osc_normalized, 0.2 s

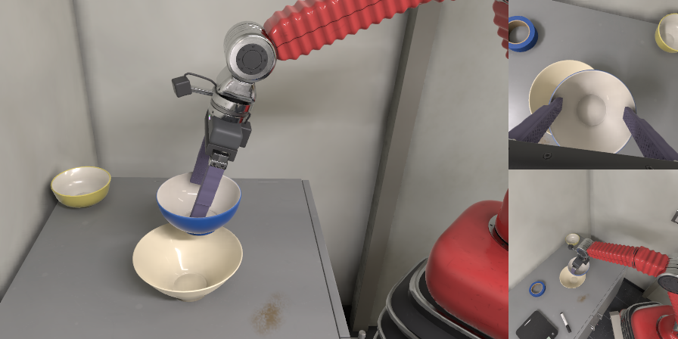R 472 514 164, 21 22 -95, 75 -66 1, 113. Camera -58 963 626, 57 -64 -51, -73 -68 3

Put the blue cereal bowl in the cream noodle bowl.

[-0.111, 0.208, -0.007, -0.001, 0.004, 0.087, -0.99]
